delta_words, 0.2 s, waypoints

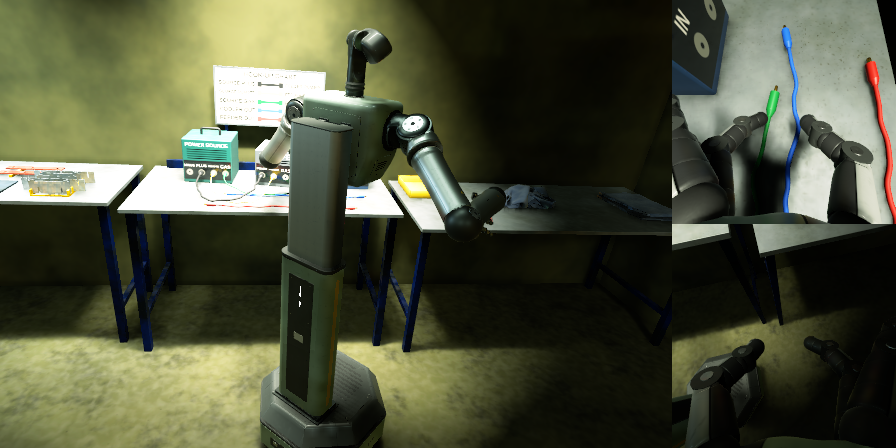R 545 666 1529, 5 69 73, 100 -1 -6, 43, tips 0 -31 144, 23 101 131, 0 30 146, -23 100 131. L -4 731 2160, 69 72 11, 10 6 -99, 35, tips 0 27 145, 23 -103 129, 0 -26 147, -23 -101 131. Base. Camera 1669, 3 41 91, 100 -7 0

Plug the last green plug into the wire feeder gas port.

R right 0 open 1t500500500i500502498m500500500r500503497 L right 18 down 30 away 7 tipnear 4 ccw 1 tipleft 3 close 1t500500500i500500500m500500500r500498498 B500500500
